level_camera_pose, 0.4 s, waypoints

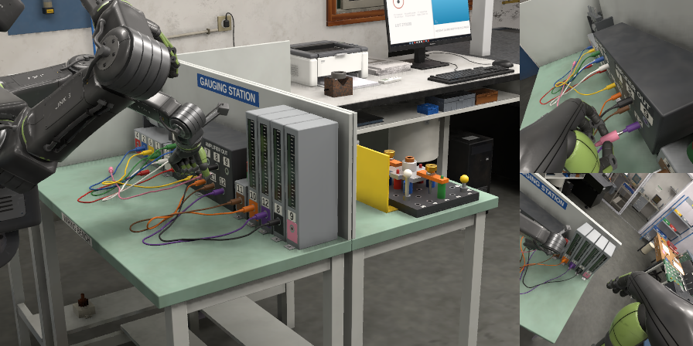R -232 270 1432, 0 100 0, 85 0 53, 96, tips 15 -12 123, 21 106 124, 4 106 125, -13 107 122, -28 104 102. L -157 614 1828, 32 94 14, 54 -5 -84, 2, tips 18 -35 106, 18 -58 108, 6 -45 62, -10 -43 56, -22 -42 51. Base. Camera 710, -1 31 95, 100 3 0
R442568608500600500585500553096t500500500i500500500m500500500r500500500l500500500 L461653707532594514554495416002t500500500i500500500m500500500r500500500l500500500 B500500500

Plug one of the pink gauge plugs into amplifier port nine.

L464653710530594514553495415000t501495498i501506497m500501501
